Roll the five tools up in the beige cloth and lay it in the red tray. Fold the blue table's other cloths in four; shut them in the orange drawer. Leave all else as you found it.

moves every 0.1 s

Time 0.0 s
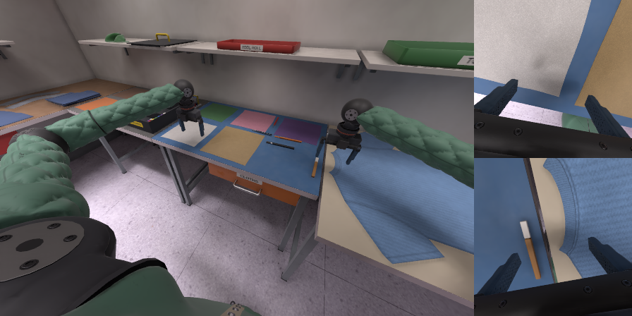C541 R603613380500600500591500459110e673573275 L442611431500600500591500459110e348572347

R500499499500500500483 L500498499
R497500499500501500500
R490501499500502500460
R483503500500502500469
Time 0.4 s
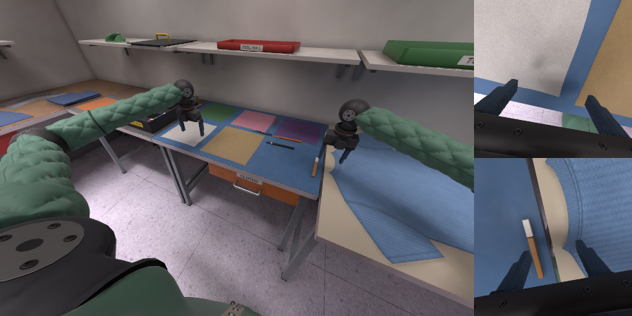C541 R601614380500600500591500458063e673574276 L442611431500600500591500459110e348572347

R476505500500503500468
R475508500500504500500
R479511500501504500500
R485514500
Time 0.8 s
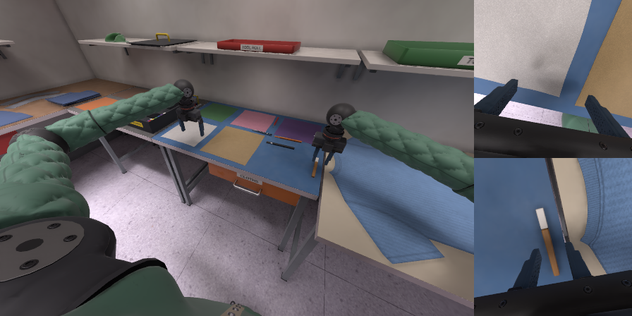C541 R591618380500600500588500453040e669577281 L442611431500600500591500459110e349572347

R492517499500501501500
R497516499
R499513499
R500507499500500500497
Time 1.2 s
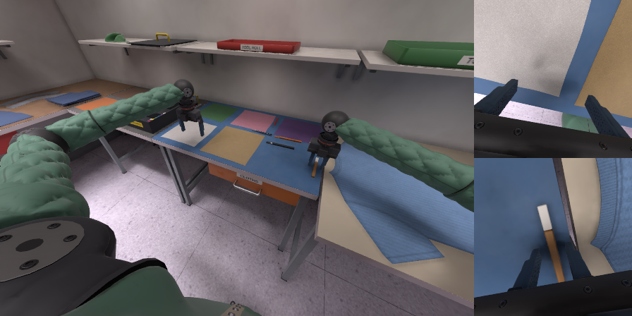C541 R589625380500600500588500453040e668581282 L442611431500600500591500459110e349572347

R501502499500500500497
hold
hold
R500498499
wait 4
R501498498
R501497497
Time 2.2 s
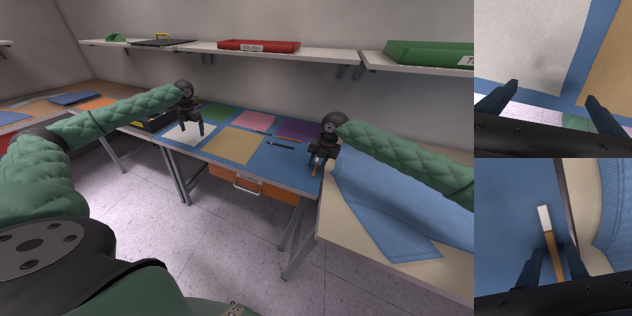C541 R590625380500600500588500453037e668581281 L442611431500600500591500459110e349572347

hold
hold
hold
R500499499500500500463
hold
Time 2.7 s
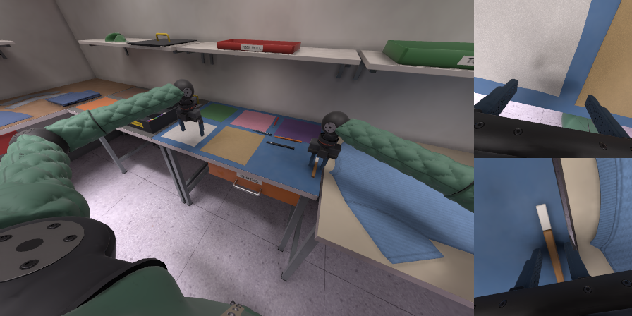C541 R590625380500600500588500453029e668581281 L442611431500600500591500459110e349572347

hold
hold
hold
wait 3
R500492501501497500500e497495506
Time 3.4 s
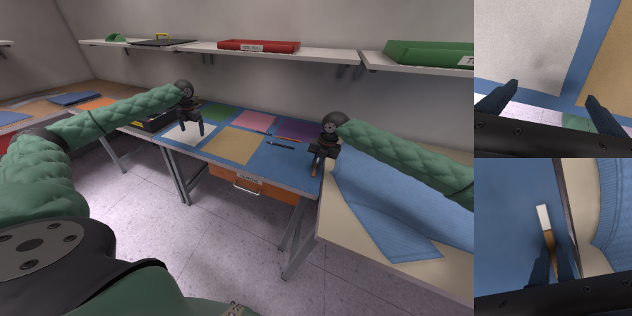C541 R590625380500600500588500453012e668581281 L442611431500600500591500459110e349572347

R499484503501493500500
R497476505500490500500
R497473506500488500500
R497472507500488500500
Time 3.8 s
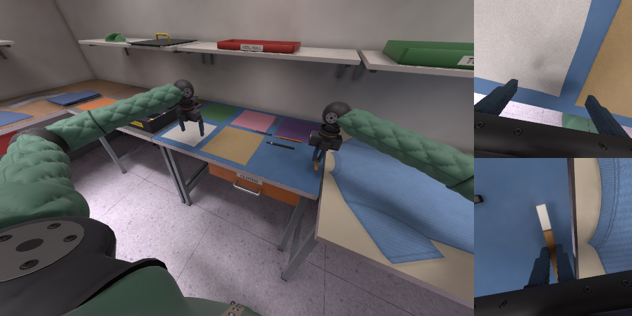C541 R589615383500600500594500467012e667576284 L442611431500600500591500459110e349572347

R497474506500489500500
R498480504500491500500
R499486502500494500500
R500493500500497500500
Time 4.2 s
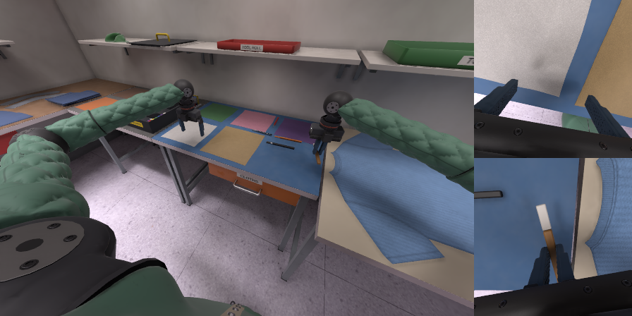C541 R588608385500600500598500478012e666572287 L442611431500600500591500459110e349572347

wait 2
R500498499
L501498498
hold
L501498498 B500501500
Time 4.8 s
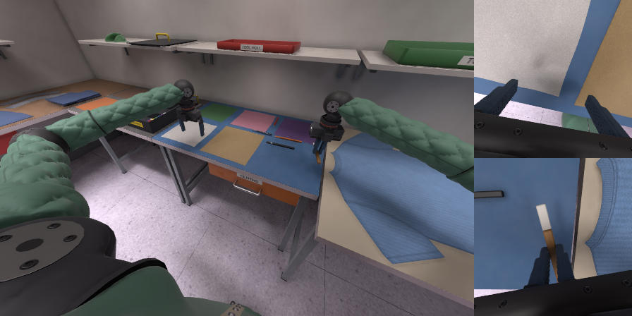C541 R588608385500600500598500478012e666571287 L443611431500600500591500459110e349572347

L502498498 B501502500
R500499499 L503498497 B501503500
L504499496 B501504500
L504498496 B501505500
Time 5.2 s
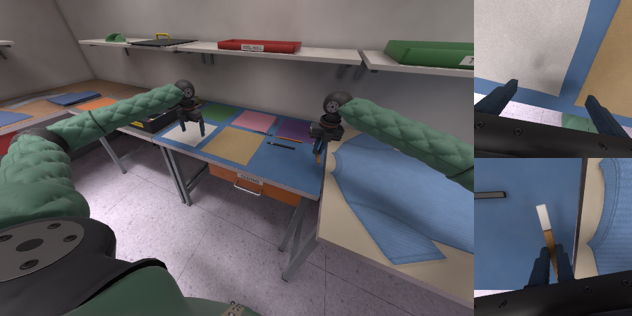C541 R587608385500600500598500478012e665572287 L443611430500600500591500459110e349572347

L505498495 B501505500
L505498495 B502506500
L506498494 B502507500
L507498494 B502508500
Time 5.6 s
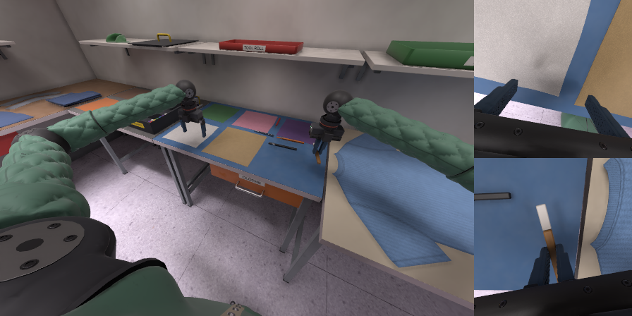C541 R588608385500600500598500478012e666572287 L445611428500600500591500459110e349572348

L508498493 B502508500
L508498493 B502509500
L509498492 B503510500
L509498491 B503511500
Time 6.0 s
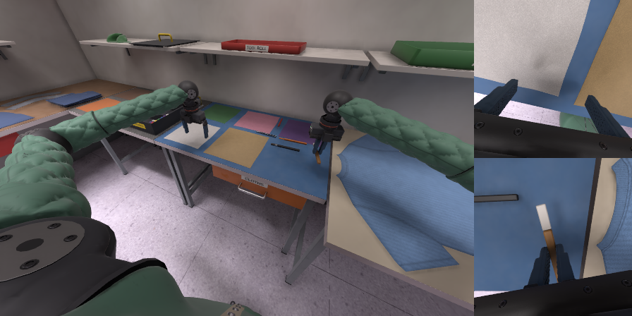C541 R588608385500600500598500478012e666572287 L449611426500600500591500459110e350573348

L510499491 B503511500
L511499491 B503512500
L511498491 B503513501
L511498490 B503513501
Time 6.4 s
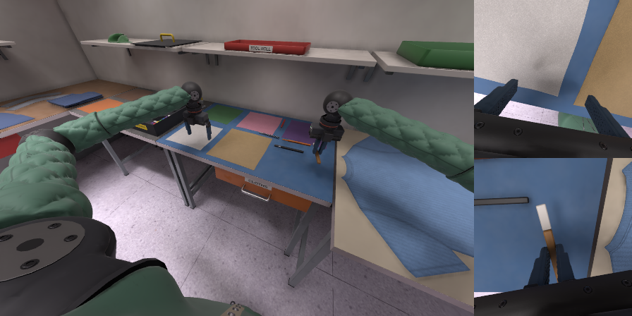C541 R587608385500600500598500478012e665572287 L453611422500600500591500459110e351574349

L511498490 B504513500
L512498490 B504514500
L513498490 B504515500
L513499488 B504515500
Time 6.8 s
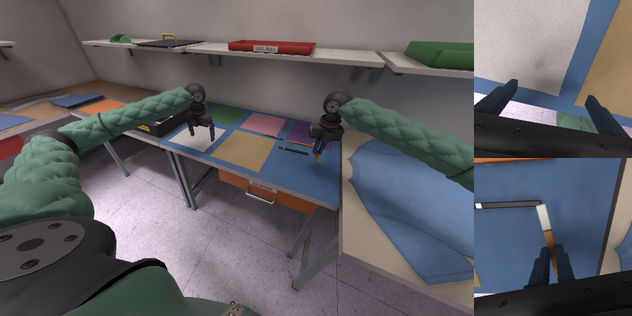C541 R587608385500600500598500478012e665572287 L458611419500600500591500459110e353575351

L514498488 B504516500
L514498488 B504516500
L513498488 B504516500
L513498488 B504516500
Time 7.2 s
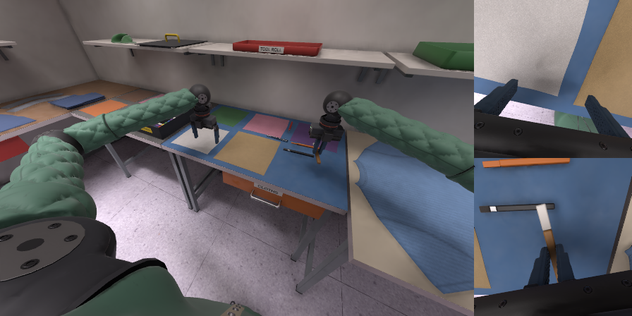C541 R587608385500600500598500478012e666572287 L463611414500600500591500459110e355577352

L515497488 B504517500
L515498488 B504517500
L515499487 B505517501
L514499487e510503508 B505517500
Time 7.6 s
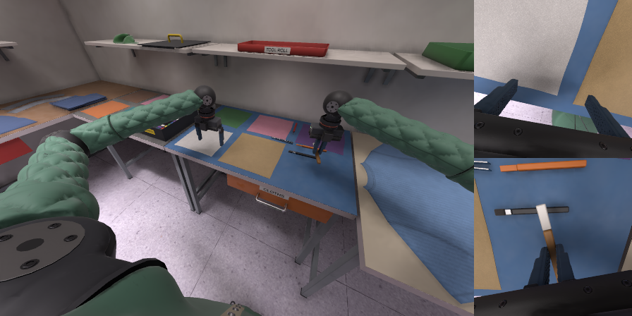C541 R587608385500600500598500478012e665572287 L469611409500600500591500459110e358578355

L515498488 B505518500
L515497487 B504518500
L514498487 B504517500
L514498487 B505517500
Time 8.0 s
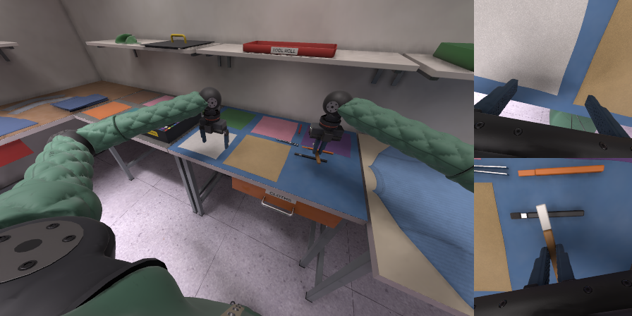C541 R587608385500600500598500478012e665572287 L475611404500600500591500459110e361579357

L515498488 B505517501
L515499488 B504517501
L515498488 B504517500
L514498488 B504517500
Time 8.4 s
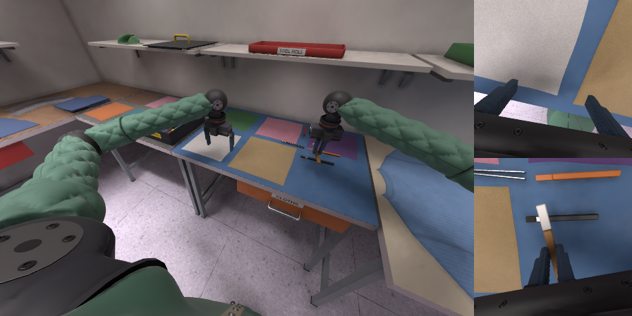C541 R587608385500600500598500478012e665572287 L481611399500600500591500459110e365581360

L514498488 B504517500
L514499488 B505516500
L513498488 B505516500
L513498489 B504516500
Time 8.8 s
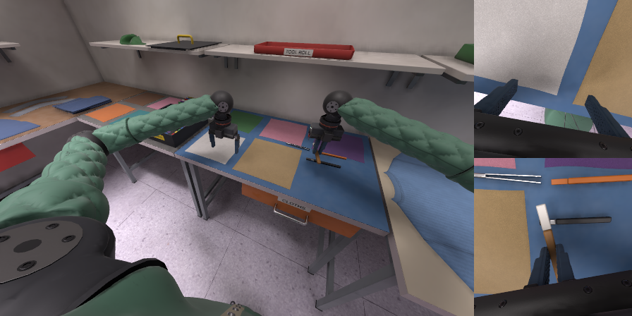C541 R587608385500600500598500478012e665572287 L487611395500600500591500459110e369583362

L513498489 B504515500
L513498489 B504514500
L513499489 B504514500
L512499489 B503514500
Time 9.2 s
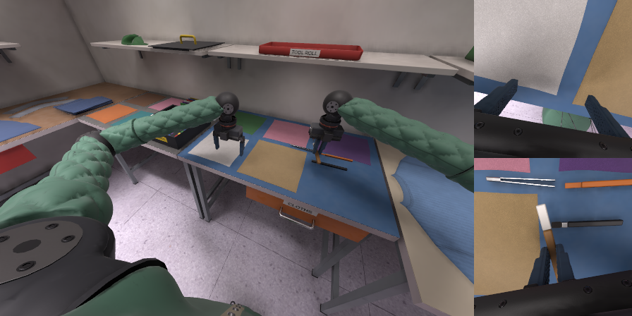C541 R587608385500600500598500478012e665572287 L492611391500600500591500459110e373585365

L511499490 B503514500
L510498491 B503513500
L511498491 B503512500
L510498491 B503511501
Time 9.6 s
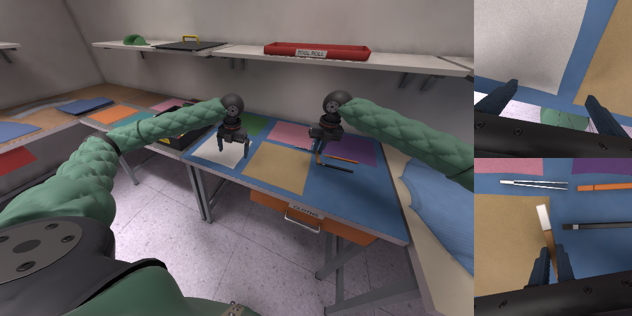C541 R587608385500600500598500478012e665571287 L497611387500600500591500459110e377587367

L509498492 B503511501
L509498492 B503511500
L508499492 B503510499
L507499493 B502508500
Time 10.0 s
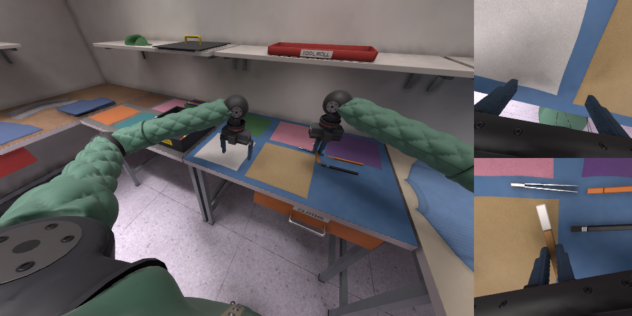C541 R587608385500600500598500478012e665572287 L500611384500600500591500459110e380588368

L507498494 B502508500
L507498494 B502507500
L506498495 B502507500
L505499495e507499504 B502506500
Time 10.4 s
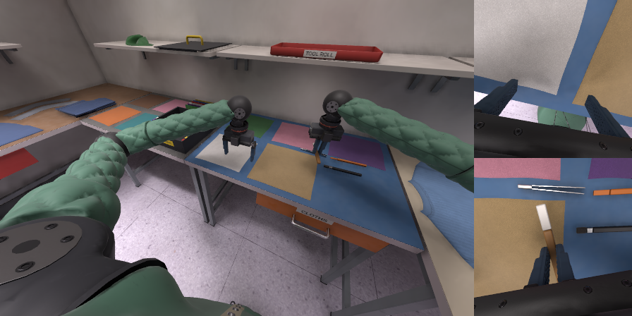C541 R587608385500600500598500478012e665571287 L503611382500600500591500459110e382589370

L504498496e506500503 B501505500
L504498496e507501503 B501504500
L503498496e505503502 B501503500
hold
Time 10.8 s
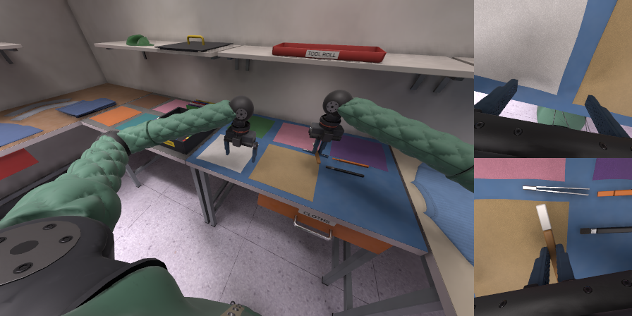C541 R587608385500600500598500478012e665571287 L504611381500600500591500459110e383588371

L502498498 B500501500
hold
hold
hold
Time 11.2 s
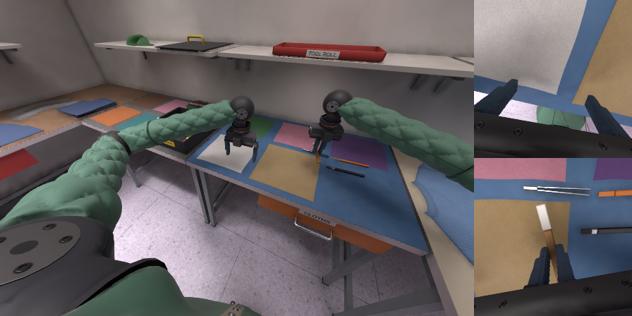C541 R587608385500600500598500478012e665571287 L505611381500600500591500459110e384588371

R498499499500496500500
R495500500500492500500
R493501500500489500500
R491502501500486500500
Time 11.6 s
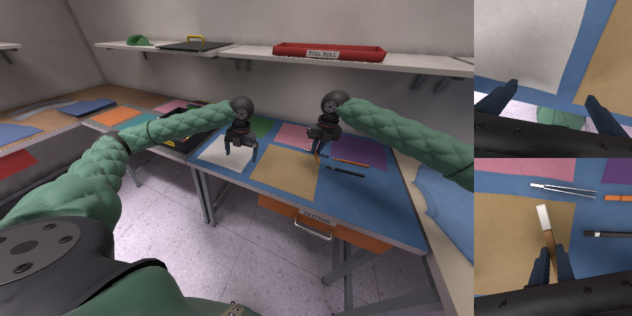C541 R585608385500600500599500488012e664572289 L505611381500600500591500459110e384588371

R490502501500485500500
R490501501500484500500
R490501501501484500500
R490501501501484500500
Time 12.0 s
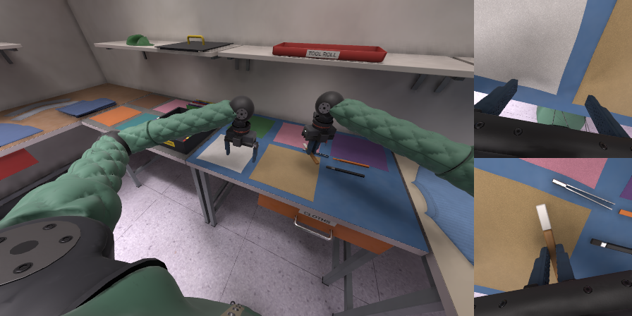C541 R581610386500600500599500511012e662572291 L505611381500600500591500459110e384588371

R490502501500484500500
R490502501500484501500
R489502501500484501500
R490501500500484500500e493500508
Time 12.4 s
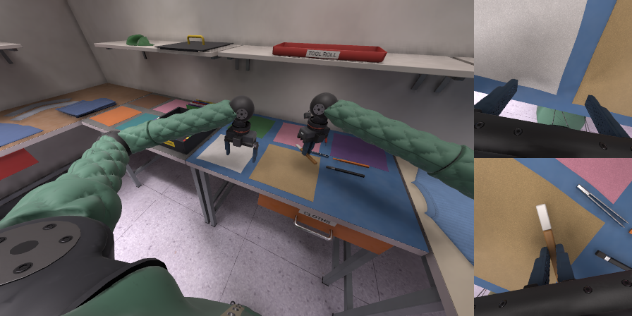C541 R576611387500600500594500534012e660573294 L505611381500600500591500459110e384588371

R490501500500484500500e493497509
R490501501500485500500e492500509
R490502501500485500500
R489502501501484500500
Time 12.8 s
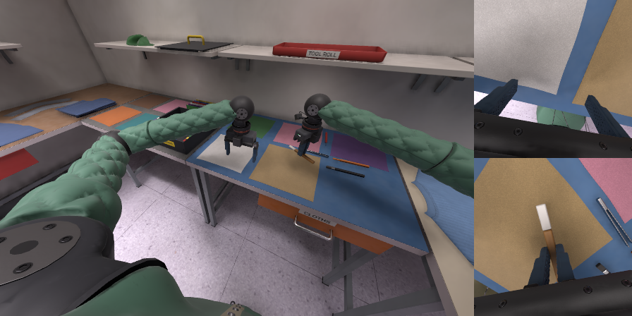C541 R572612388500600499584500555012e658572296 L505611381500600500591500459110e384588371

R490502500501484500500
R490501501500484500500
R490501501500484500500
R489501501500484500500
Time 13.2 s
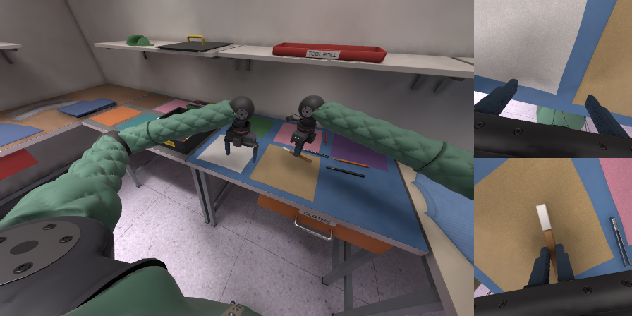C541 R568614389500600500569500573012e655572299 L505611381500600500591500459110e384588371

R490502501500484500500
R491502501500485500500
R491505500501486500500
R493509500501488500500
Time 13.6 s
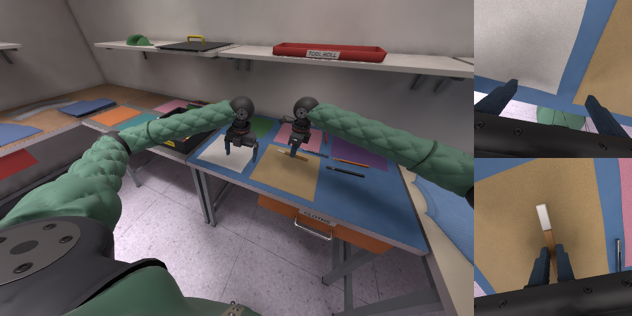C541 R563616389500600500551500586012e653573301 L505611381500600500591500459110e384588371

R496515500500493500500
R498518500e496509502
R500516499
R501511498
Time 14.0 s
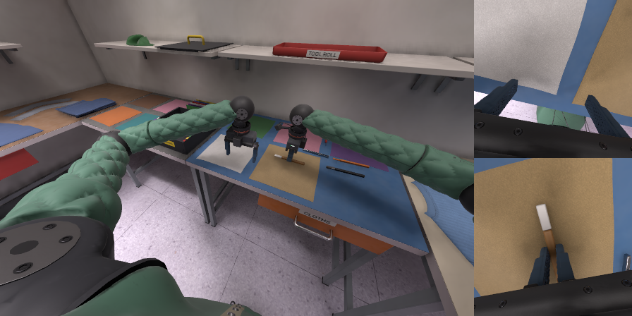C541 R562623390500600500545500589012e652575301 L505611381500600500591500459110e384588371

R501505498
hold
hold
hold
R500498499500500500514
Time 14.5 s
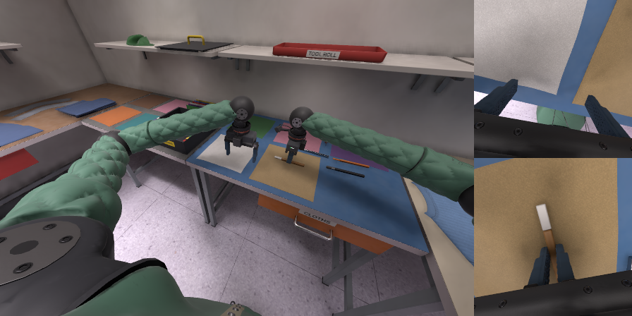C541 R562625390500600500545500589012e652576301 L505611381500600500591500459110e384588371

hold
hold
hold
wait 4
R501489499500500500503
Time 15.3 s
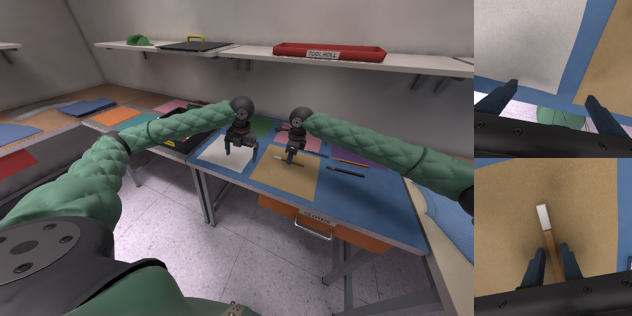C541 R562624390500600500545500589026e652576301 L505611381500600500591500459110e384588371

R503478498500500500505
R509472496
R517473494500499501500
R529483491
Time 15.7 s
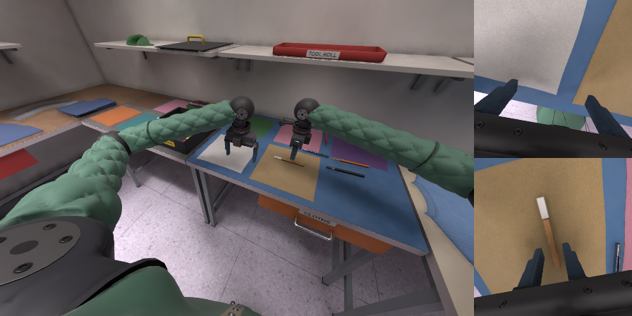C541 R566615388500600500545500589031e655572300 L505611381500600500591500459110e384588371

R539492488500499500500
R545498486500499500500e524497473
R544499486500498500503
R545499486
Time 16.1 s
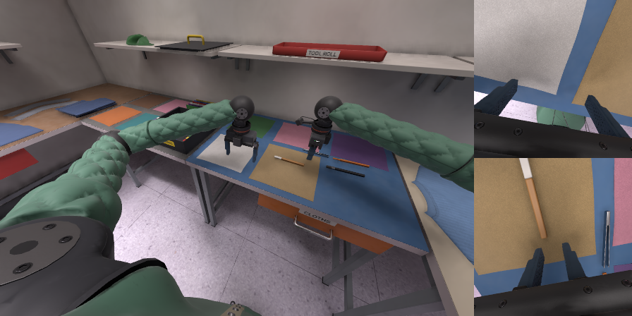C541 R583613384500600500543500590031e665569288 L505611381500600500591500459110e384588371

R544498486500499500500
R544499486500499500500
R544499486500499500500
R545499486500499500500e516497473
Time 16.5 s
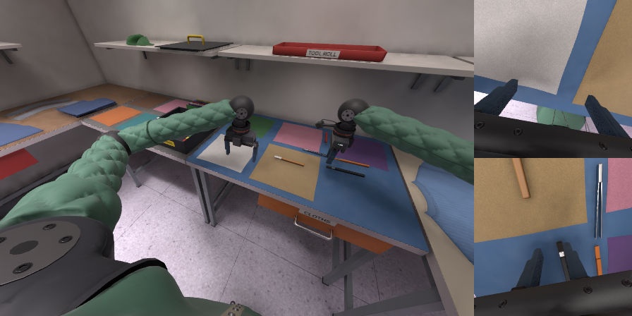C541 R602613378500600500541500591034e674569275 L505611381500600500591500459110e384588371

R543499487500499500500
R538502489500499500503
R529506490500499500500
R518509494
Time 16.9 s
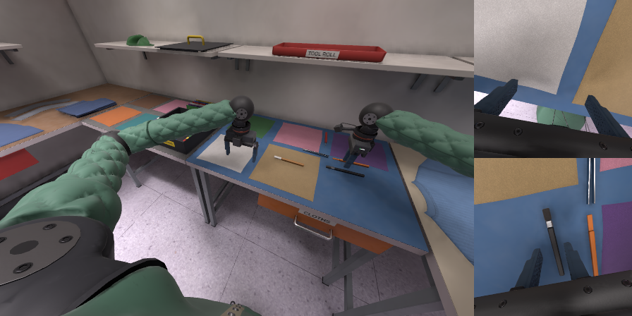C541 R618615374499600500540500592037e679569264 L504611381500600500591500459110e383588371

R509509497
R503506498
hold
hold
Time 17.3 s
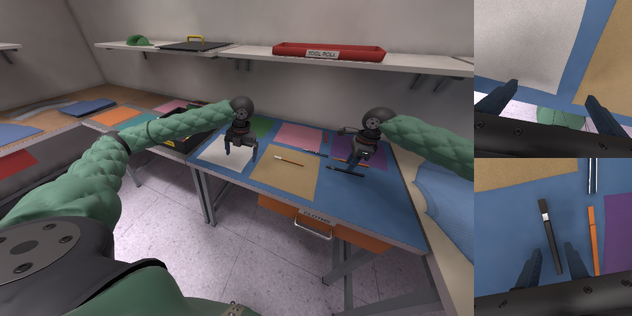C541 R620618373500600500540500592037e680570262 L505611381500600500591500459110e383588371

hold
hold
hold
R499499500
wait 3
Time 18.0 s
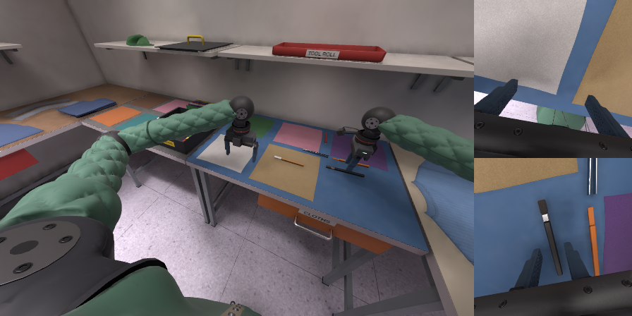C541 R620618373500600500540500592037e680570262 L505611381500600500591500459110e383588371

R499503499
R499508499500500500497
R499512499
R499513499
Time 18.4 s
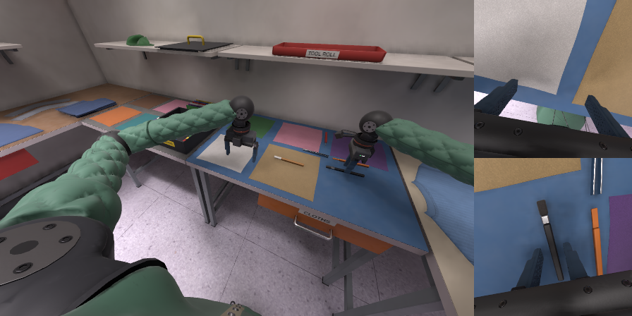C541 R619622373500600500540500592034e680572262 L505611381500600500591500459110e383588371

R499511500
R499507500
hold
hold
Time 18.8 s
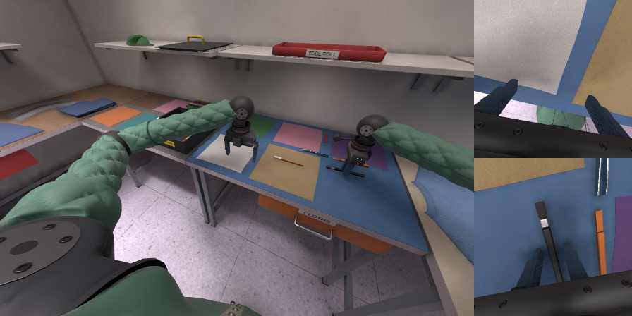C541 R619625373500600500540500592034e679574262 L505611381500600500591500459110e383588371

hold
R500499499500500500466
hold
hold
hold
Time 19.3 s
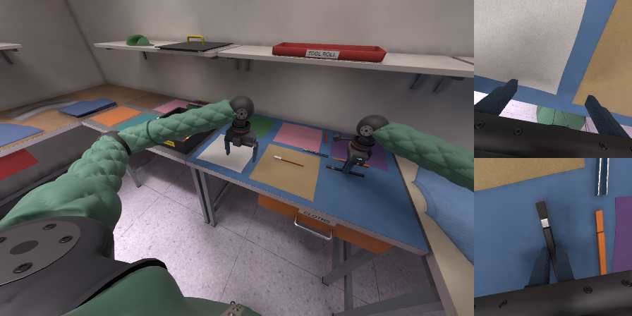C541 R619625373500600500540500592011e679574262 L504611381500600500591500459110e383588371

hold
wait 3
R499489499
R498480499
R493474500e498489508
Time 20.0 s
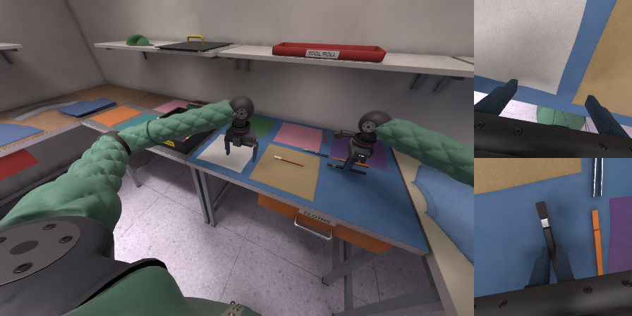C541 R619620373500600500540500592011e679572263 L504611381500600500591500459110e383588371

R487475501
R476481504
R467492505500501500500
R461497506
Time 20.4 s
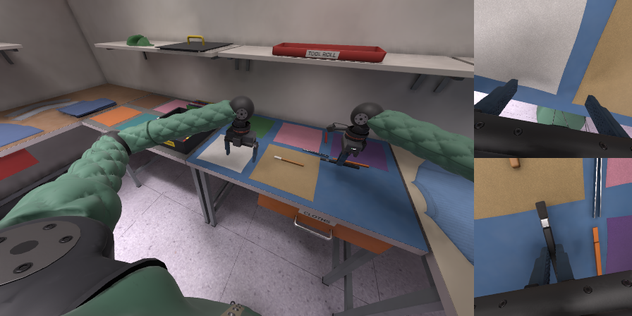C541 R608615375500600500541500591011e677569269 L505611381500600500591500459110e383588371

R460497505500501500500
R460498505500501500500
R461498505e483503527
R461498506500501500500e482501528
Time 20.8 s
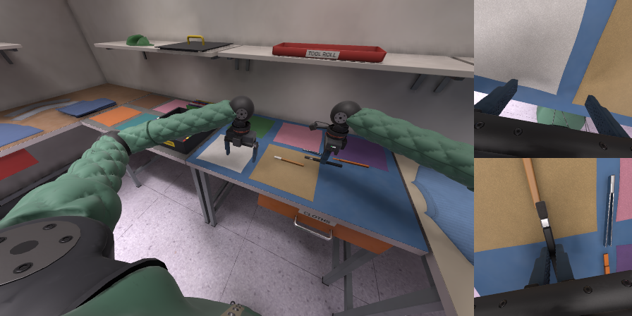C541 R591614378500600500542500591011e671571279 L505611381500600500591500459110e384588371

R460497506501501500500
R460498506501502500500
R462498505
R461499505
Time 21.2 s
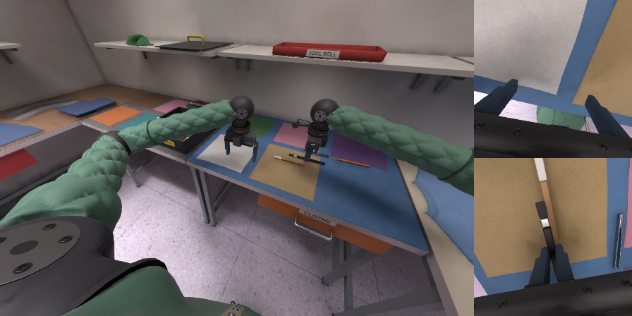C541 R574614381500600500543500590011e663571290 L505611381500600500591500459110e384588371

R462499505500501501500
R464502505
R470506504500501500500e479506521
R481515502e486508513
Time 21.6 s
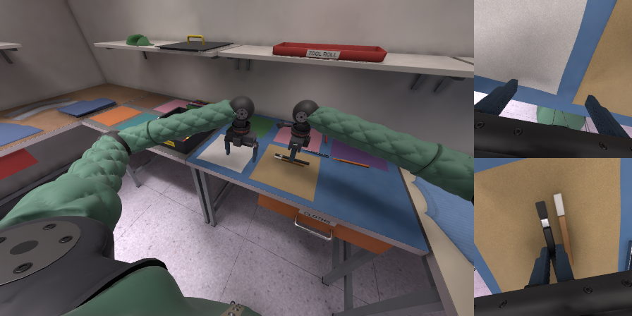C541 R560616383500600500545500589011e655573299 L505611381500600500591500459110e384588371

R491521500e491513506
R497521499e495514502
R499514499
R500507499
